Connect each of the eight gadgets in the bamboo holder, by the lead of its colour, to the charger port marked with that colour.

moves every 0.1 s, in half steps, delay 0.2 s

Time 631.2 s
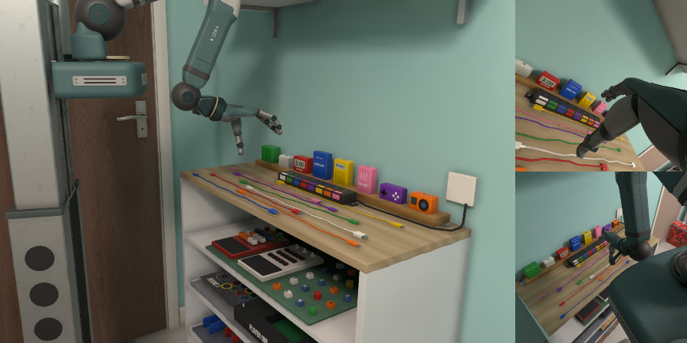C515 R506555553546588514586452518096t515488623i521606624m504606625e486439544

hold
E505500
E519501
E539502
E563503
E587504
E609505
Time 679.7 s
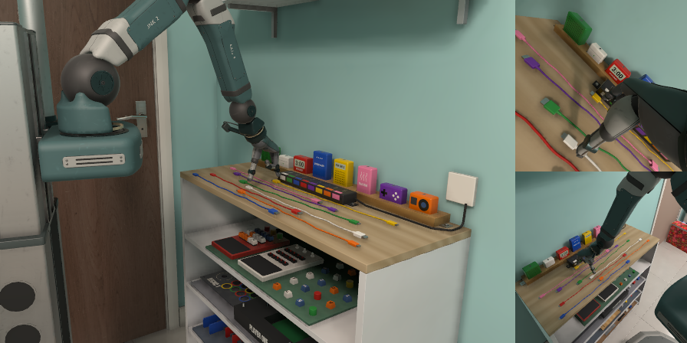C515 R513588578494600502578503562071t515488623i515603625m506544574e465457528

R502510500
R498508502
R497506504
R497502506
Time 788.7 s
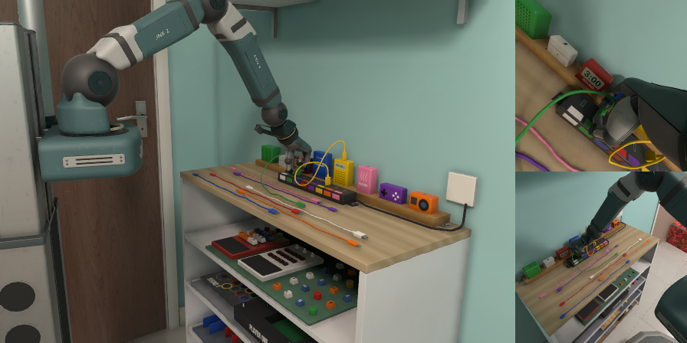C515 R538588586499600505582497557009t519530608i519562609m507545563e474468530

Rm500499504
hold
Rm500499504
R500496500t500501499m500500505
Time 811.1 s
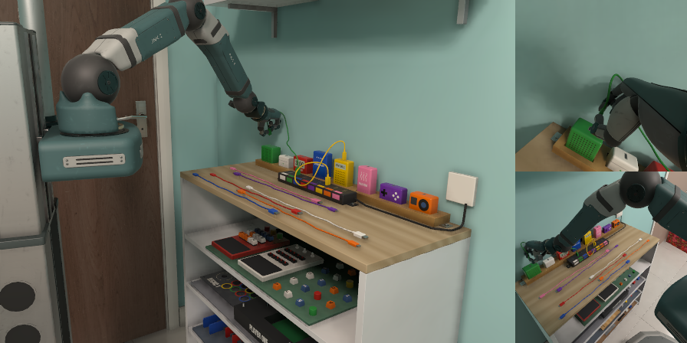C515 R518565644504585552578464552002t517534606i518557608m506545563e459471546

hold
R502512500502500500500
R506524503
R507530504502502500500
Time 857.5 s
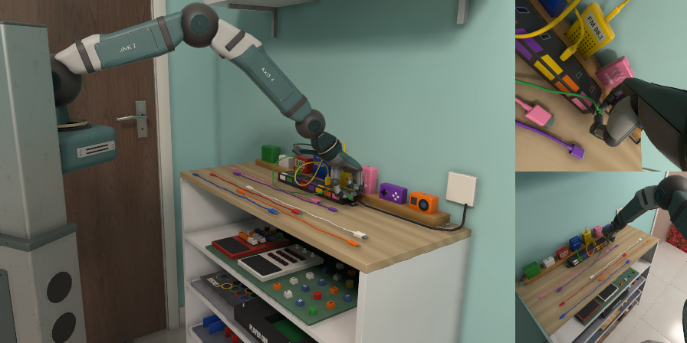C515 R566592530511597478589500546003t518534606i518558608m507544566e470482514

R500508500
R501506498
hold
R500502500
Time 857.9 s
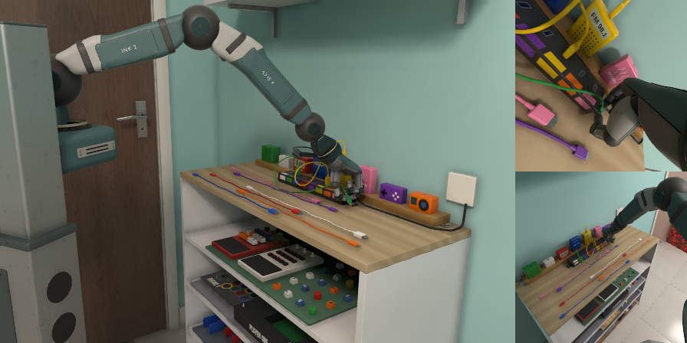C515 R566593530511597478589500546003t518533606i518558608m507544567e471484514

hold
hold
hold
hold
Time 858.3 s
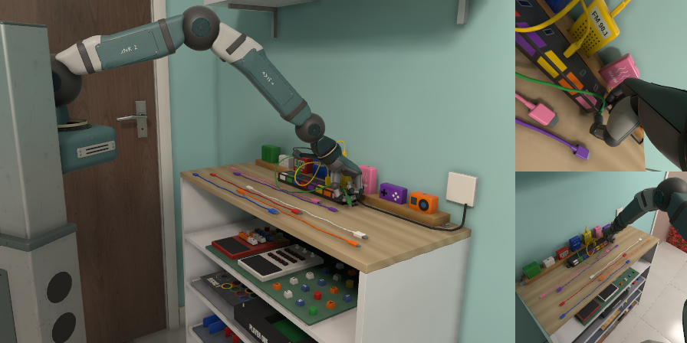C515 R566593530511597478589500546003t518533607i518557608m507544567e471484514

R500502500
R498504501
R498504501
R499502502
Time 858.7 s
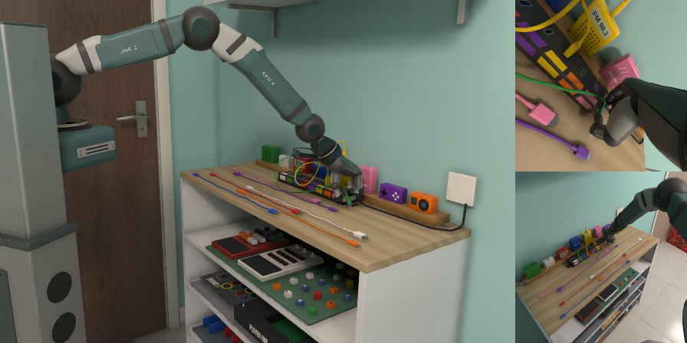C515 R566594530511597478589500546003t518533607i518557608m507544567e471484514

R498502501
R497502503
hold
R498502501
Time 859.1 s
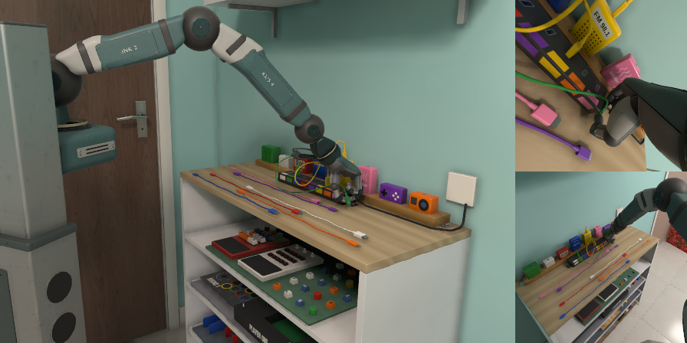C515 R566594530511597478589500546003t518533607i518557608m507544567e471484514

R498502501
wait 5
R500500500t501505498i501495497m500500501
R501498498t501510495i502491494
R501496496t502514493i503487492m500500498
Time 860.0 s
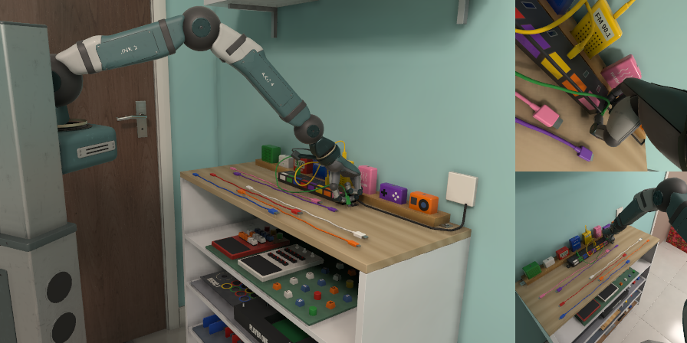C515 R566594531511597479589500546003t518533607i518557608m507544567e471484514

R504492495t501510495i502491494
R504484495t500506498i501494497m500500497
R501474496t500506497m500500497
R501462498
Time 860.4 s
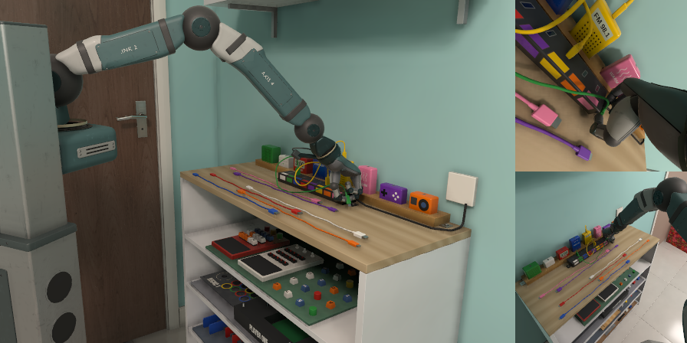C515 R566593530511597478589500546002t518534606i518557608m507544566e470483514

R500450500m500501498
R498436501
R495424503
R474422495
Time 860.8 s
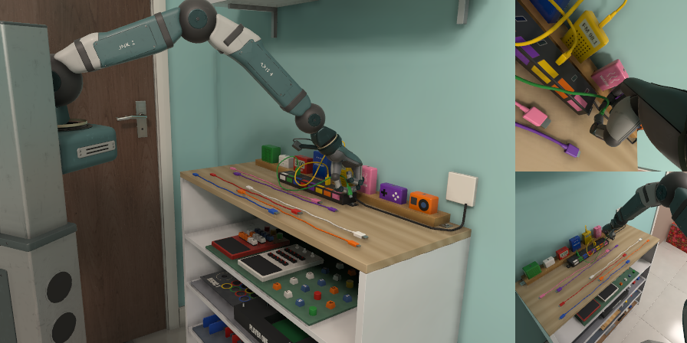C515 R566584530511597478589500546002t518534606i518557608m507545563e467476513

R452428487
R427442480500502500500i501493496
R409456483502502501500t501508496i502492495
R403468506504502499500t501510495i502491494
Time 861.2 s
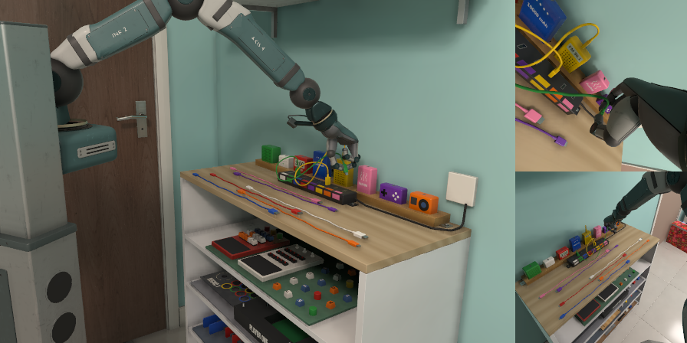C515 R559568528512597478589500546002t518534606i518557608m507545563e458460511

R405478534507500496500t501511495i502490494
R417488560512498495500t501512494i502488493
R428494580514498496500t502514493i503487492
R438500589516496496500
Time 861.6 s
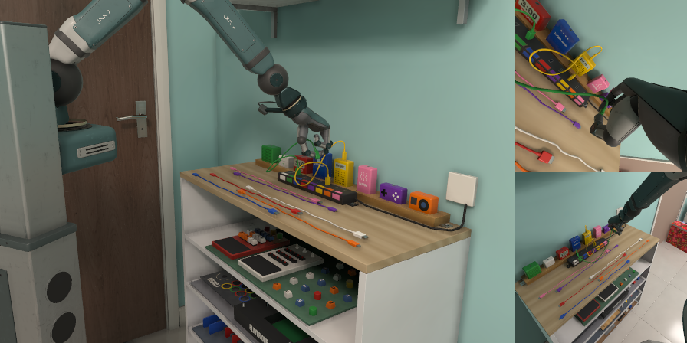C515 R539562531514597482589495545002t518534606i518557608m507545563e446448513

R441502592516494496500i503486492
R443500594516494496500i503488493
R442500596518492497500t501512494
R440500595518492497500t500511495i502490495
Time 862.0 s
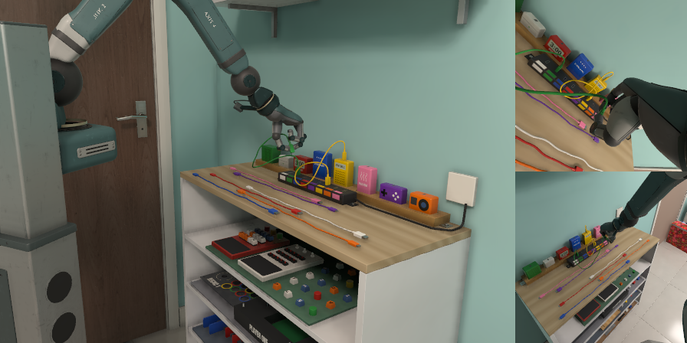C515 R526562550518598494587487547002t519534607i518557608m507545563e440445519

R440500595518492497500t500510495i502491495
R441500593519492499500i502490494
R443502594519492499500t501512494i502489493
R440502595519490499500t502513493i503487492
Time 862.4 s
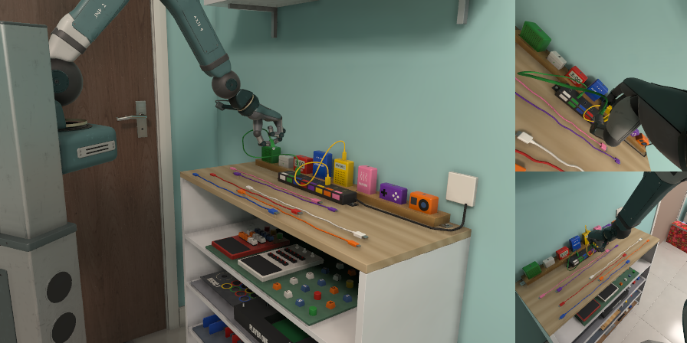C515 R514562570521597508584478550002t518534607i519557608m507545563e436444526

R440500595518490501500t502515492i503486491
R441500593518490503500
R443502594520490503500
R446502597520490503500
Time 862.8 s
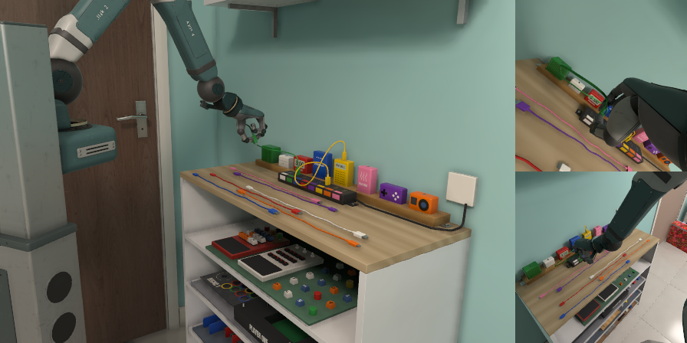C515 R501562590520596522581471552002t519534607i518557608m507545563e432445533

R457500600518490503500
R482500603516492502500
R509500602513496504500
R538500596510498503500
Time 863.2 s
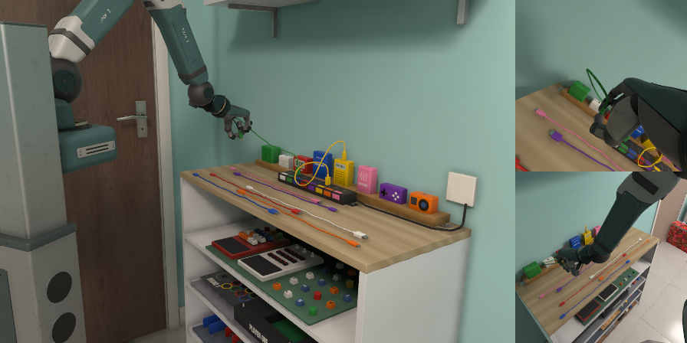C515 R492562611516592535578466553002t519534607i519557608m507545563e431450542

R561500586506500502500
R572500576502502501500
R576502569
R568506554
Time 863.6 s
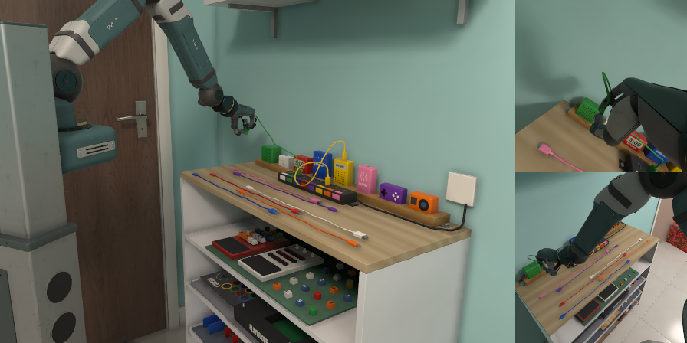C515 R501562631514590541578465552002t519534607i519557608m507545563e436460550

R560510539501502498500
R552514529
R544516523501502498500
R526510511
